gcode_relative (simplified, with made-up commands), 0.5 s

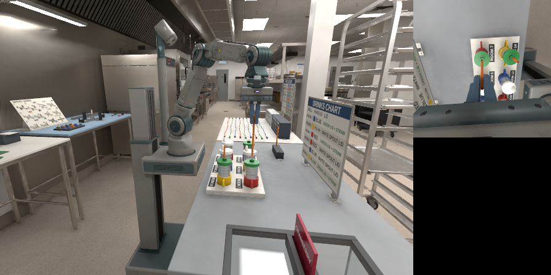R 424 -333 280, 0 0 -100, -100 0 0, 6. Base. Camera 340 -1120 422, -11 96 -26, 99 12 0

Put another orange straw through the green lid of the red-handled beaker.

G91 G1 X-0.1 Y0.1 Z-14.7 A0.0 B0.0 C0.0 S6.4
